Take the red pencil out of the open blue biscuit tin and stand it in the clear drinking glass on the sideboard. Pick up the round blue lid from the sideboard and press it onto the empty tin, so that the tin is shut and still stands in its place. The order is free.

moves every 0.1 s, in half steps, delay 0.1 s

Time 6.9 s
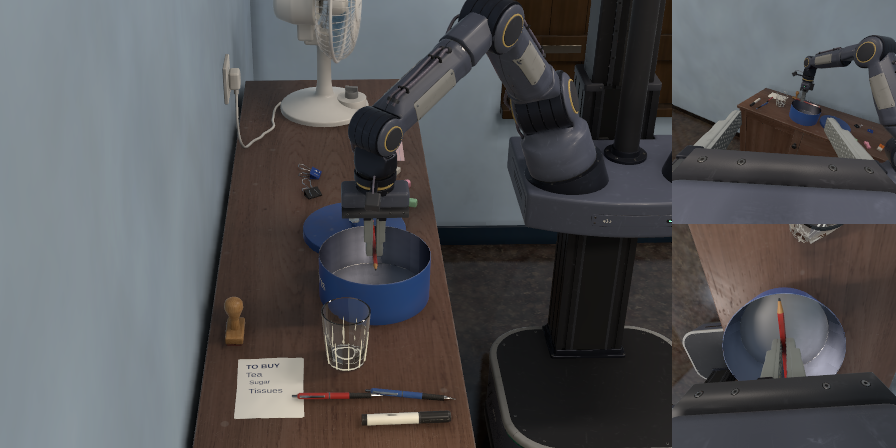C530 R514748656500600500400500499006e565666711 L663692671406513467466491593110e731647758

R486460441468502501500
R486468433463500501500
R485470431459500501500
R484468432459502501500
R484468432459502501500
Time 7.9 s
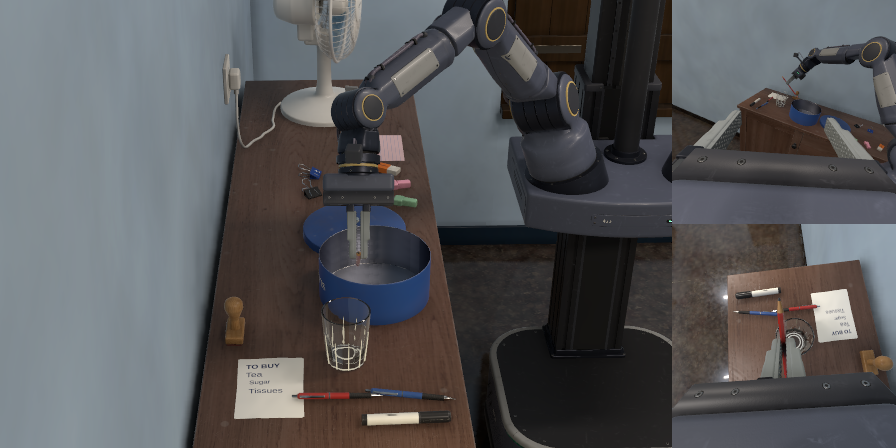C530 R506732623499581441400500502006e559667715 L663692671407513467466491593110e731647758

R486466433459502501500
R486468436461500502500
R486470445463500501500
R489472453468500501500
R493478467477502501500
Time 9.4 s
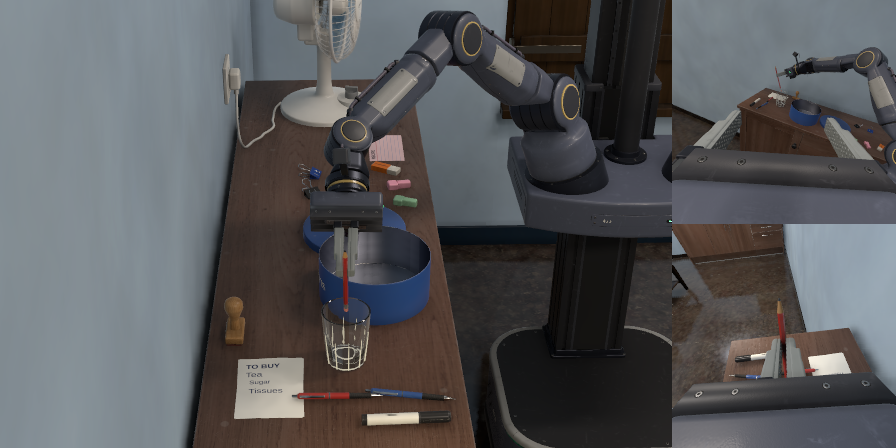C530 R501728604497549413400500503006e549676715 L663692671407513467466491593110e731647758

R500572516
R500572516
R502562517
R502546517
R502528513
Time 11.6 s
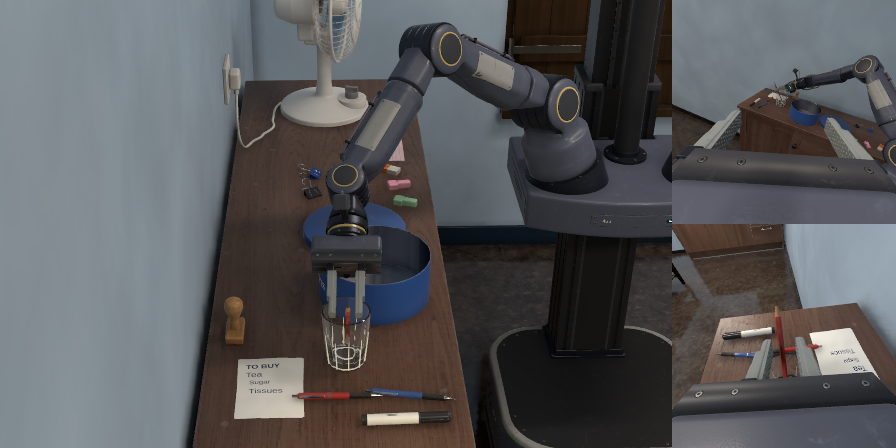C530 R501749609497549413400500503030e541682718 L663692671407513467466491593110e731647758

R503482538500502500500
R504480556503504499520
R503478579503508499500
R507482594504512497500
R507490610506518497500
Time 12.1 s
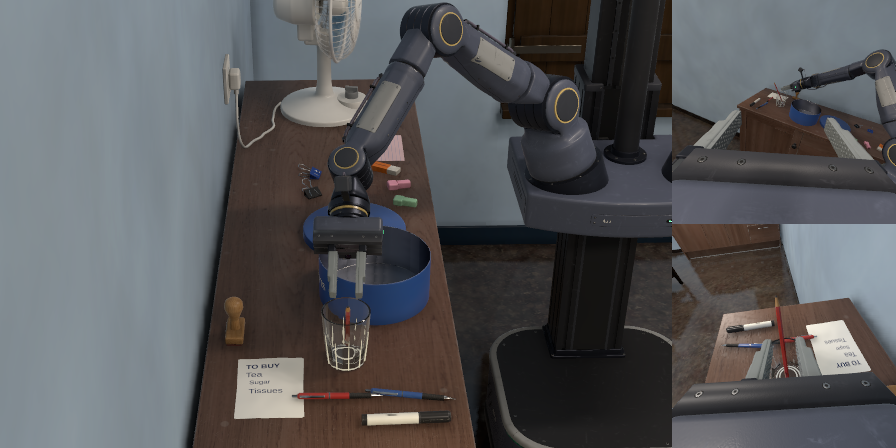C530 R502745623493550414400500508030e543672731 L663692671406513467466491593110e731647758

R508496613509522496500
R507502615509524496500e530450571
R509502616509524496500
R509502620509524496500
R509500616508522498500
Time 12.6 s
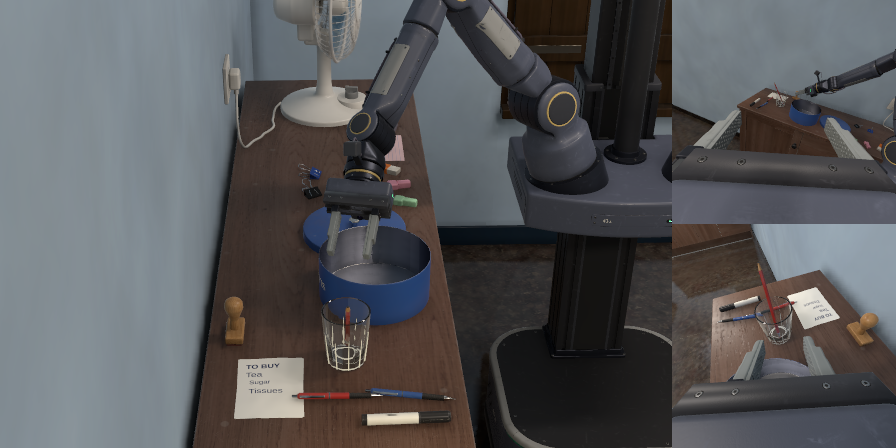C530 R503744649480556420403502526050e549661745 L663692671406513467466491594110e731647758

R508502617508524498500
R507502619509524496500
R509504616509522496500
R508510617509524496500
R507522615509524496500
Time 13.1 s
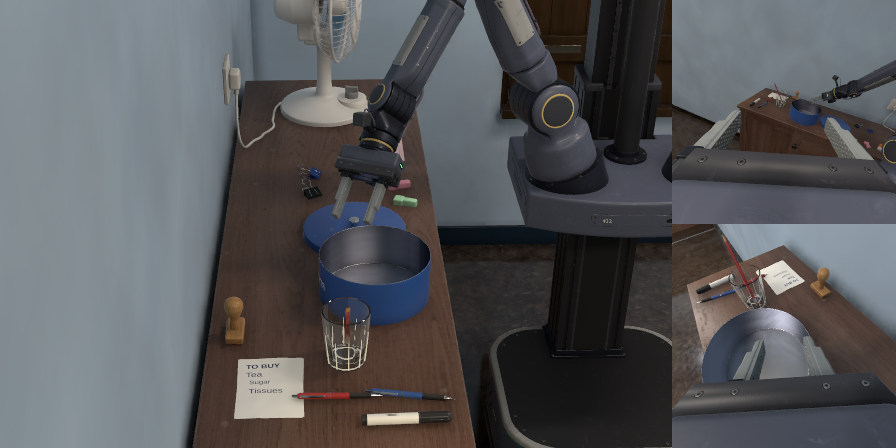C530 R505745682465563431412502547050e567649756 L663692671406513467466491593110e731647758

R505532609509522496500
R506542608508522498500
R505548605508520498500
R507546594506518497500
R506538578506516497500
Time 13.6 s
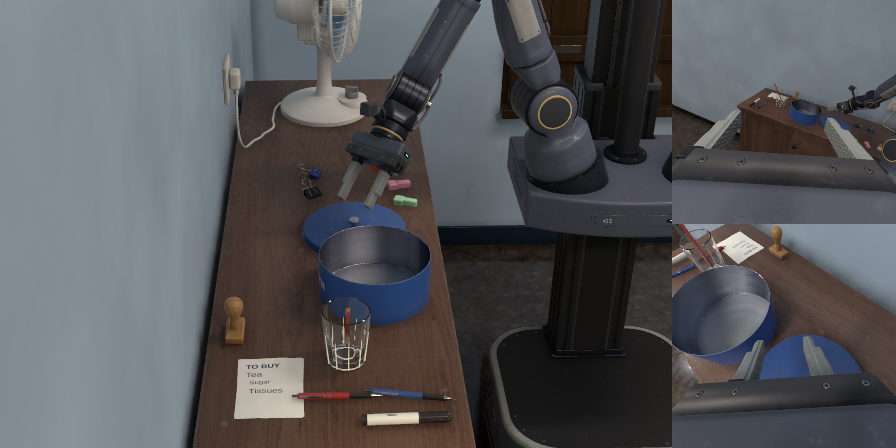C530 R506755709454569443423501563050e570648757 L663692671406513467466491593110e731647758

R504528556504512497500
R502518535503508499500
R501508519
hold
hold
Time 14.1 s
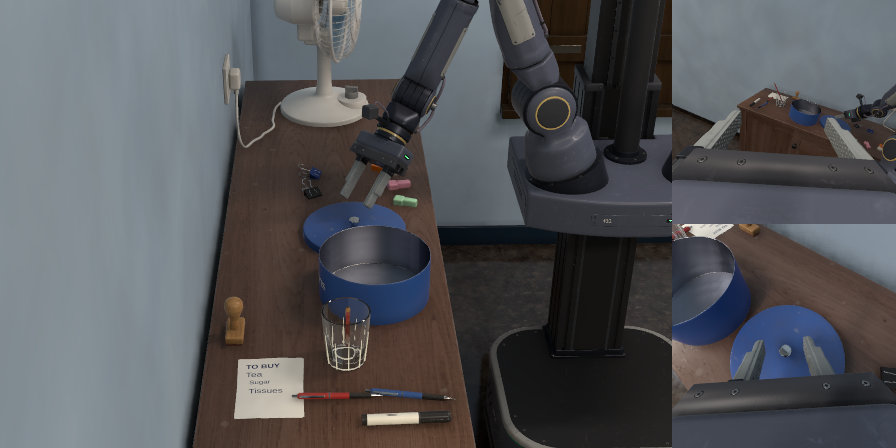C530 R507761720451571449428500569050e568648757 L663692671406513467466491593110e731647758

hold
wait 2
R500500500
hold
R500500500
hold
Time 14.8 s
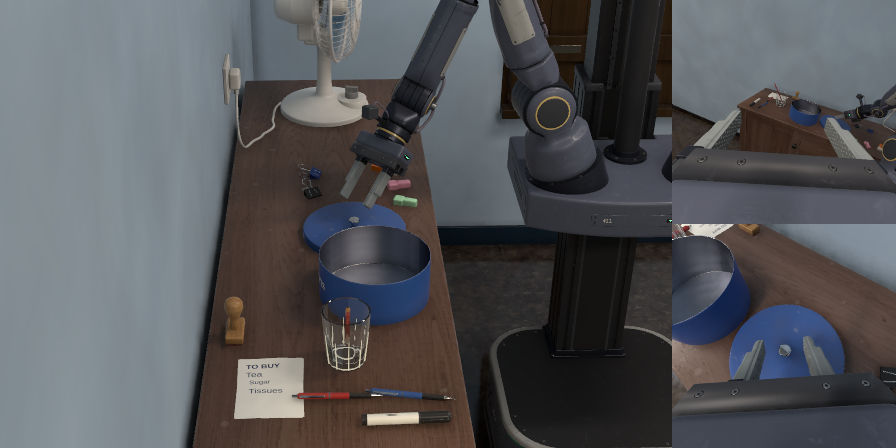C530 R507761720451571449428500569050e568648757 L663692671407513467466491593110e731647758

hold
R500506500
R499516497
R496526495
R494534494
R494536494
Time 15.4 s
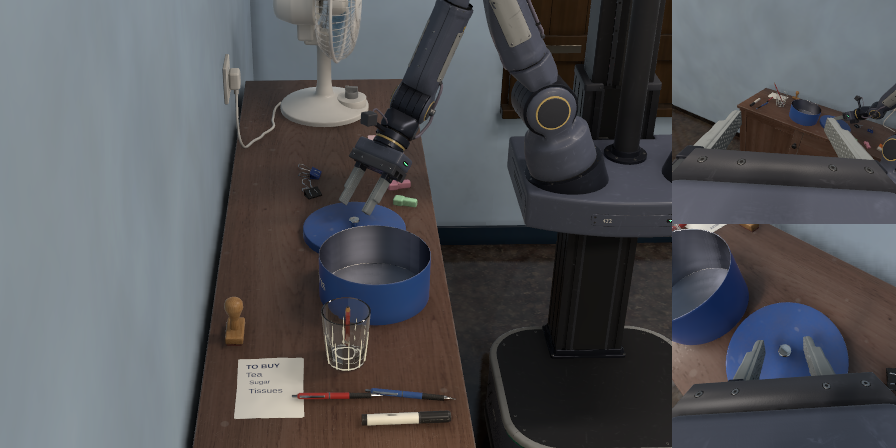C530 R506766719451571449428500569050e562651756 L663692671406513467466491593110e731647758

R496534495e460522499
R497522496
R498512499
hold
hold
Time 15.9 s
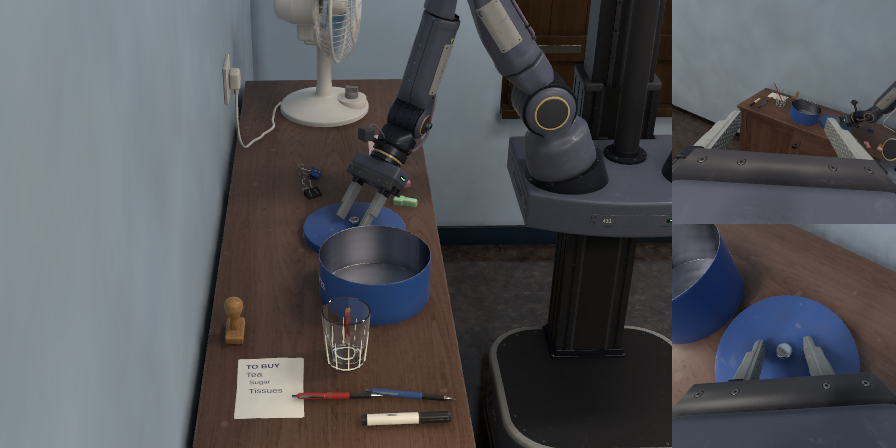C530 R505771718451571449428500569050e556655755 L663692671407513467466491593110e731647758

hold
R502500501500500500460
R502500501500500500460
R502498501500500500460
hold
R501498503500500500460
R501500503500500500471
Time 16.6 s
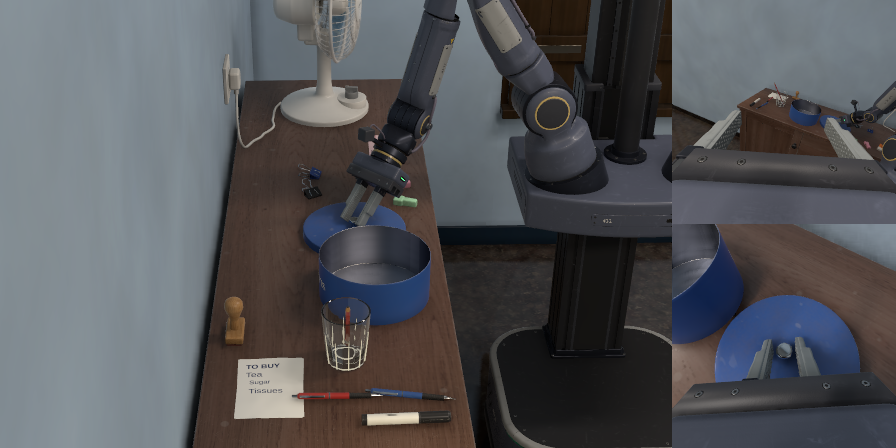C530 R505771718451571449428500569021e556655755 L663692671407513467466491593110e731647758

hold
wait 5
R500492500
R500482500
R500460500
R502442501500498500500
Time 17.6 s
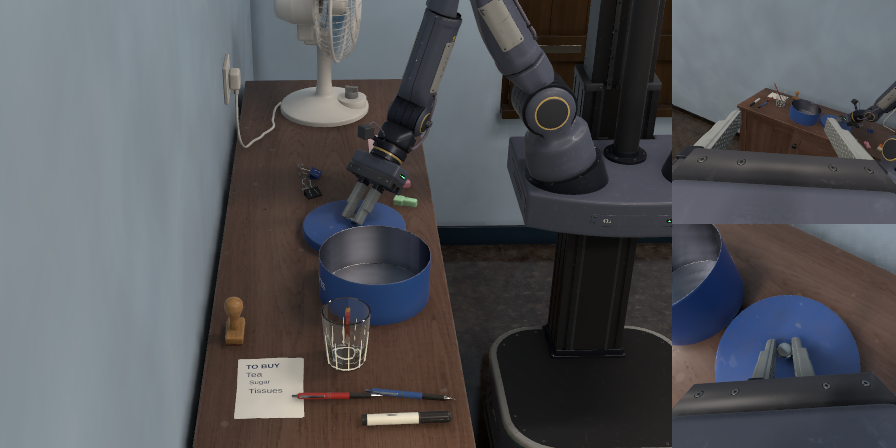C530 R505768718451571449428500569020e559653756 L663692671407513467466491593110e731647758

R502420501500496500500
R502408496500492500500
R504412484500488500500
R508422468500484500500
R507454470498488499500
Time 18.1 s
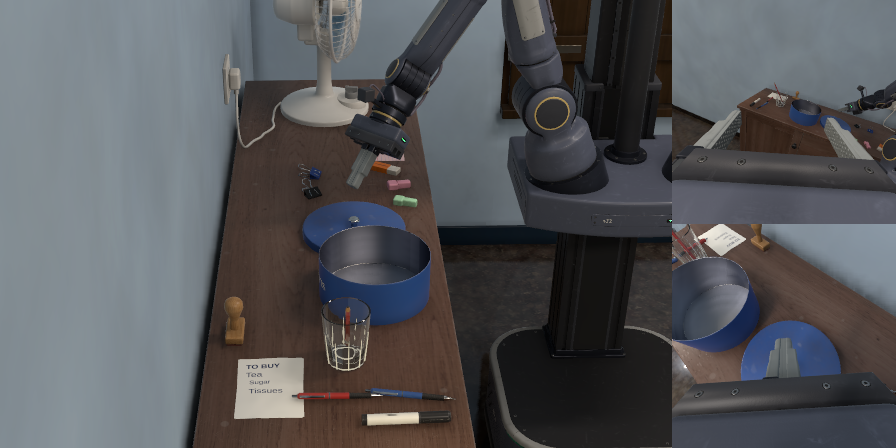C530 R506747715455571446423499563000e580644758 L663692671407513467466491593110e731647758

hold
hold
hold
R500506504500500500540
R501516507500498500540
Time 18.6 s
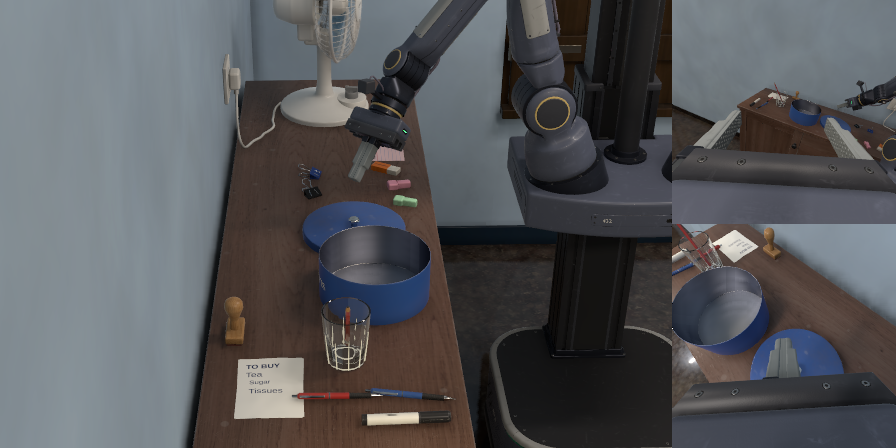C530 R506745713457571444421500561000e581644759 L663692671406513467466491593110e731647758

R500534513500496500540
R498548517500494500540
R499564520500494500540
R499572520500494500531
R499570515500494500500
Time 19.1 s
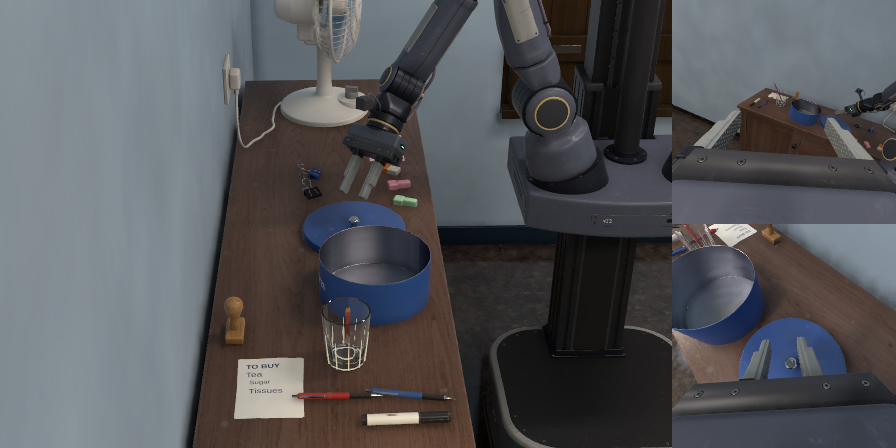C530 R506757716459571442419500558041e571647757 L663692671406513467466491593110e731647758

R498564512
R499548506
R500536504
R502520501
R502512501
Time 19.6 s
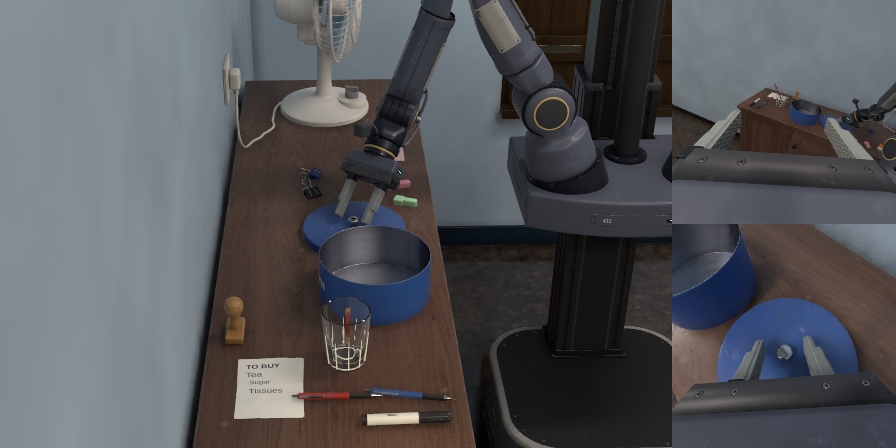C530 R505771718460571442417500556050e555656756 L663692671407513467466491593110e731647758

hold
hold
hold
R502498501500498500460
R502498501500498500460
R501498503500500500460
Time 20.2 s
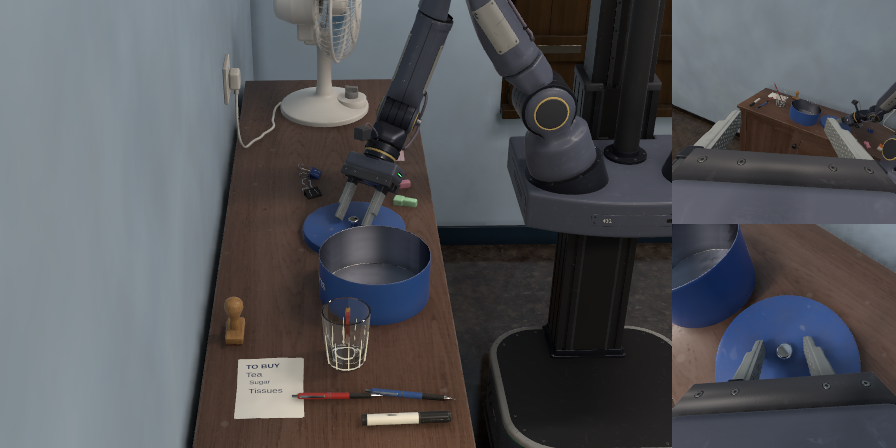C530 R505771718461571441417500556050e554656756 L663692671407513467466491593110e731647758

hold
R502498501500500500460
R502500501500500500473
hold
hold
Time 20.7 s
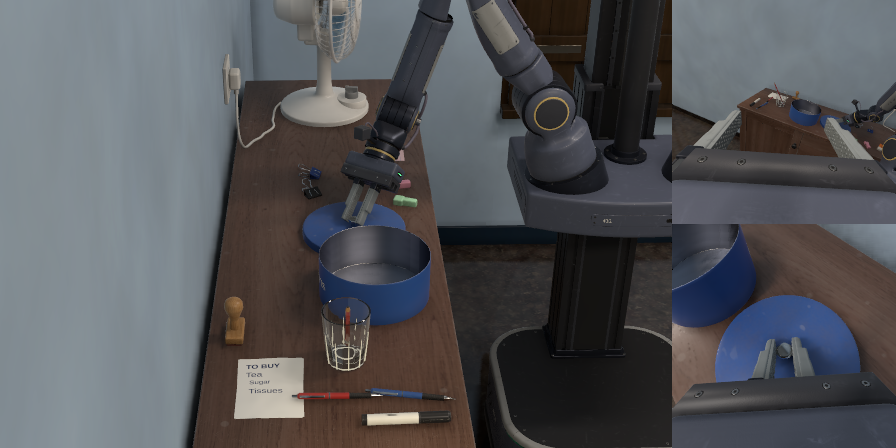C530 R505771718461571441417500556020e554656756 L663692671407513467466491593110e731647758

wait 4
R500492500
R500482500
R500460500
R502440501499498502500
R502420501499496502500
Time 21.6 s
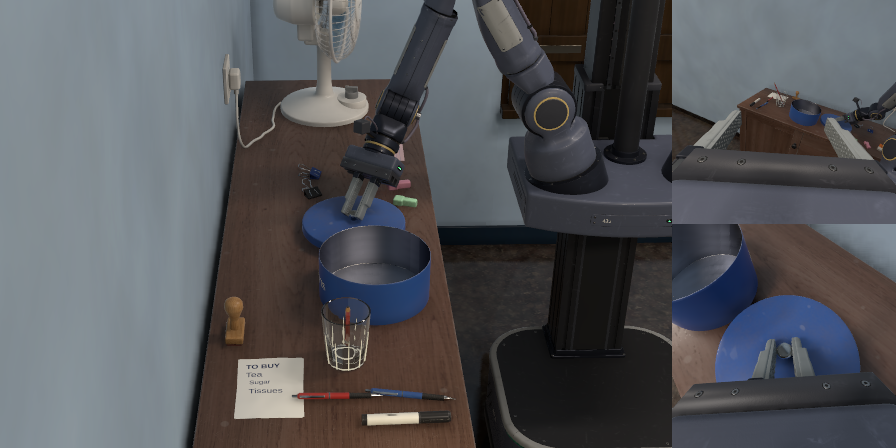C530 R505764718461571441417500556020e561652756 L663692671407513467466491593110e731647758

R502408496500494500500
R504410484500492500500
R508422468500490500500
R511444445500486500500
R513466425498482499500
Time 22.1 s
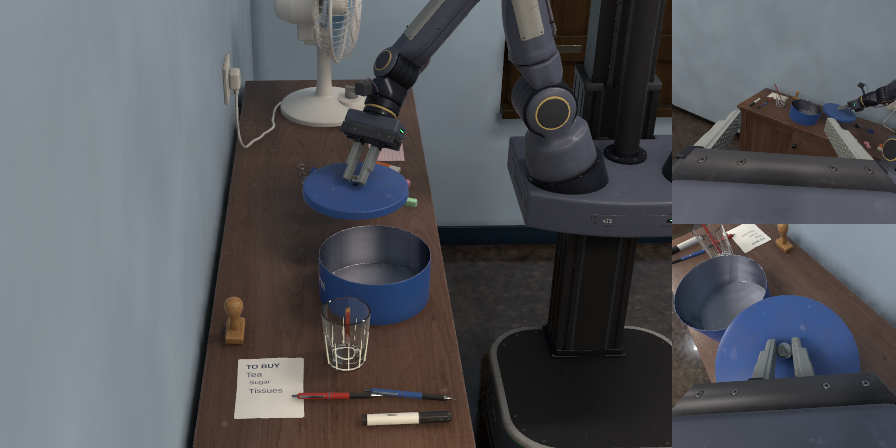C530 R507744712465571439413500549020e578645758 L663692671406513467466491593110e731647758

R515484404498478499500
R518494394500476500500
R520498390499476502500
R518498394497476501500
R518502398498478499500
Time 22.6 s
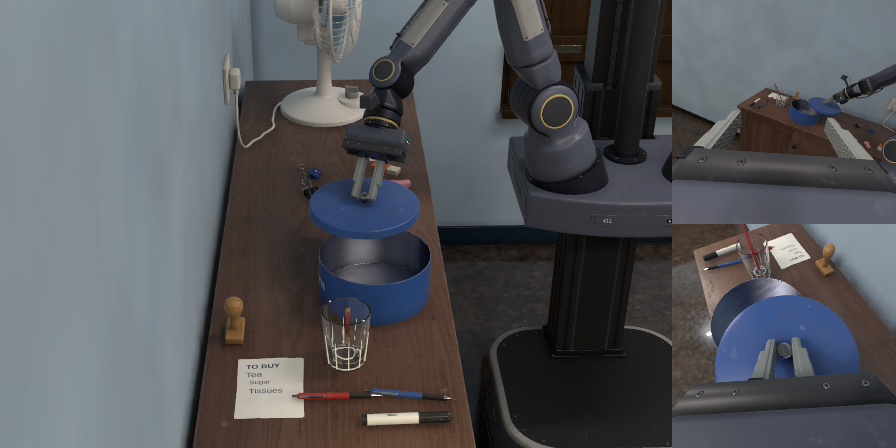C530 R511743685479571433405500530020e570648757 L663692671407513467466491593110e731647758

R517508405500480500500
R514512423500484500500
R510514442499488502500e460522486
R507512465
R505510482
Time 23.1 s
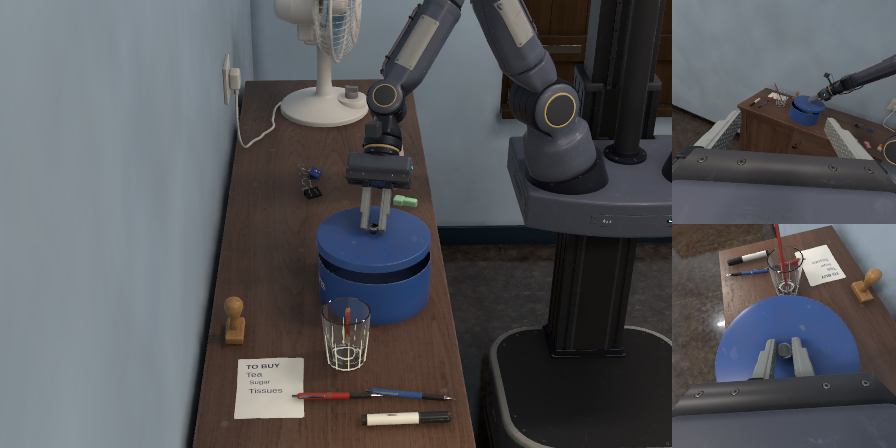C530 R514746666487571431402500517020e559653752 L663692671407513467466491593110e731647758

R504504493498498499500
hold
R501496503500500500500
hold
hold
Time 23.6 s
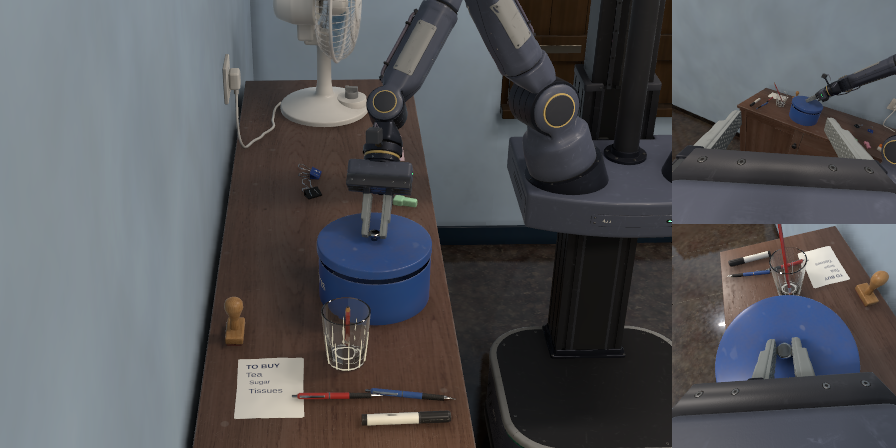C530 R514747665488571430401500517020e558654751 L663692671407513467466491593110e731647758

hold
hold
hold
R503498504
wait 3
R499502502
R500508500
R502514501
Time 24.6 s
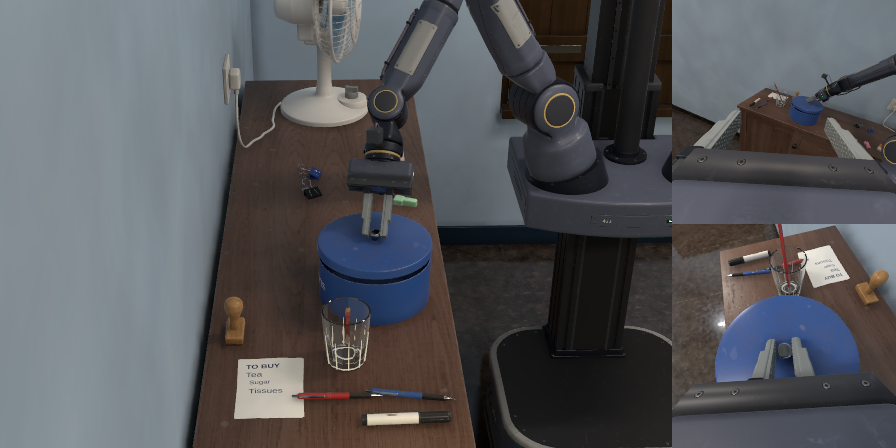C530 R514747665488571430401500517020e558654751 L663692671406513467466491593110e731647758

R502518501
R501520503
R501520503
R501520503
R501520503
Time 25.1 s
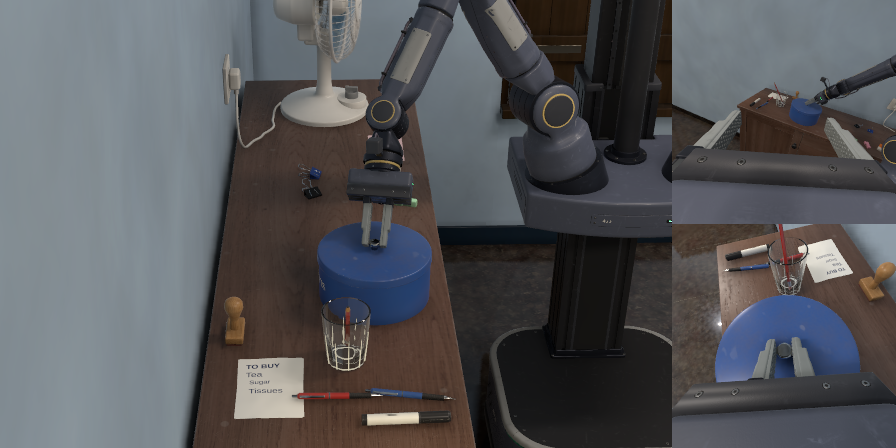C530 R514753665488571430401500517020e554656751 L663692671407513467466491593110e731647758

R501520503
R501522503
R501524503
R501522503
R501518503
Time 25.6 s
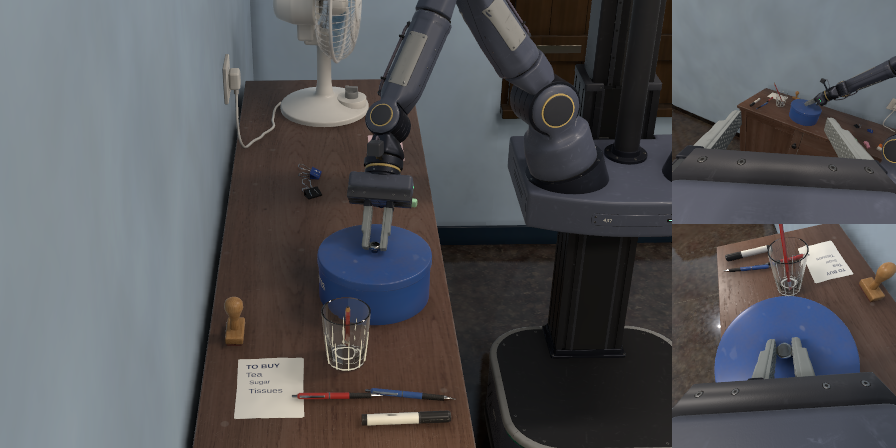C530 R514753665487569429401499517020e553657751 L664692672406513467466491593110e731647758

R501512503
R501510503
hold
hold
R501510503503500499522
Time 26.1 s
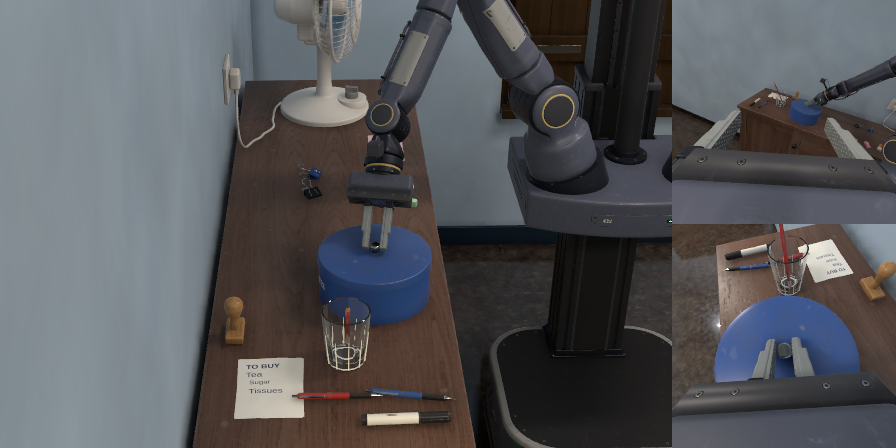C530 R514753665488570430401499517020e554657751 L663692671406513467466491593110e731647758

hold
hold
hold
R501510503
hold
hold
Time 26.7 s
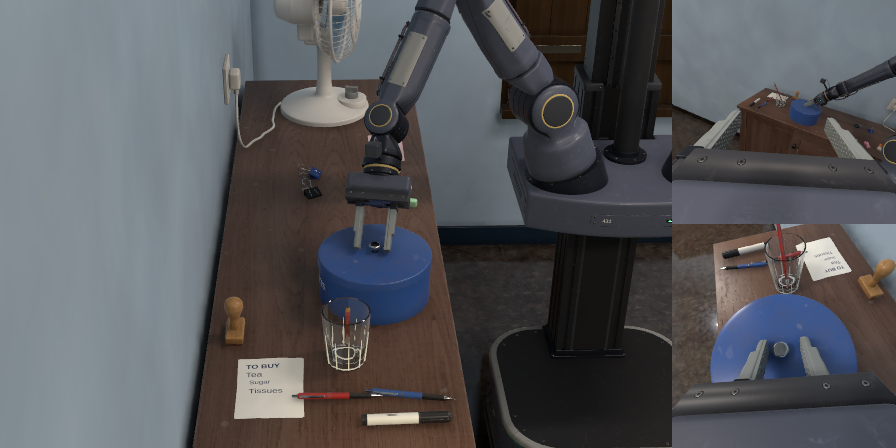C530 R513754665487570430402499517041e553657751 L663692671406513467466491593110e731647758

R507498499
R508490502
R506472506
R504452514500500500500
R504432518
R505420521
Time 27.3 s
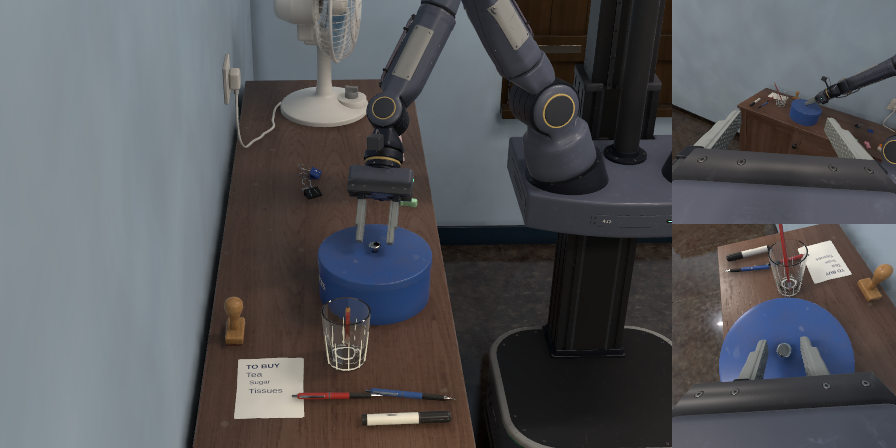C530 R515747667488571430401500517042e561652752 L663692671407513467466491593110e731647758

R503422520
R503432520
R503452515
R503468511
R503484504
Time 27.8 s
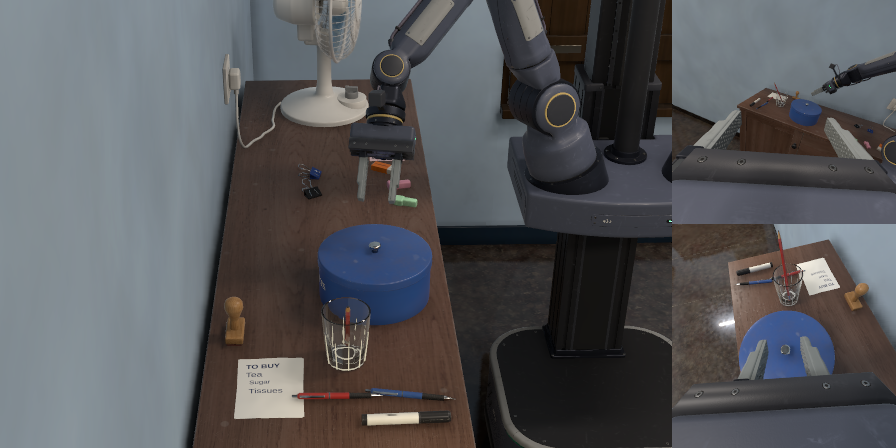C530 R515731671488571430401500517042e571647757 L663692671406513467466491593110e731647758

hold
hold
hold
hold
hold
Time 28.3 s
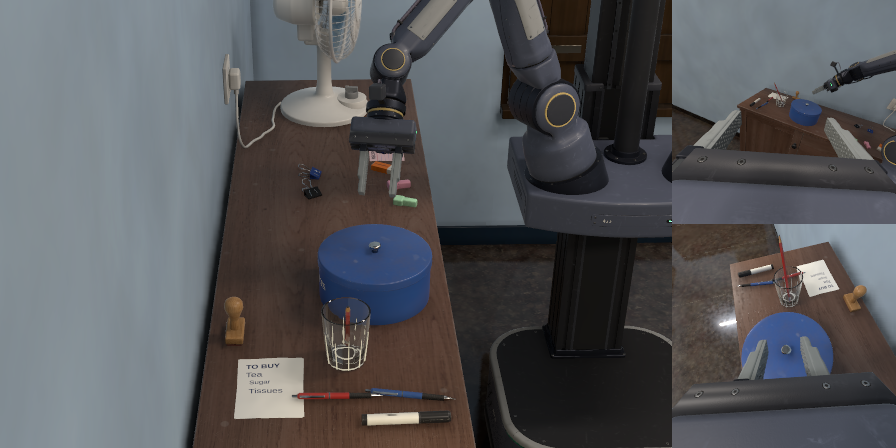C530 R515730671488571430401500517042e572647757 L663692671406513467466491593110e731647758

hold
hold
hold
hold
hold
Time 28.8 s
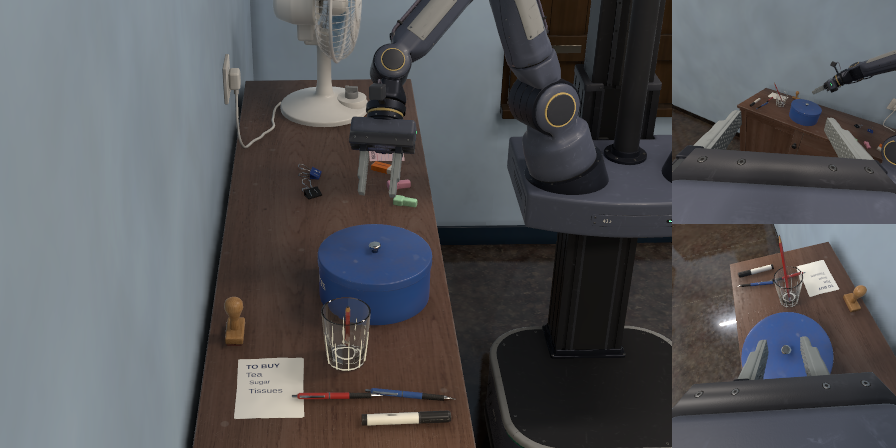C530 R515730671488571430401500517042e572647757 L663692671407513467466491593110e731647758

done
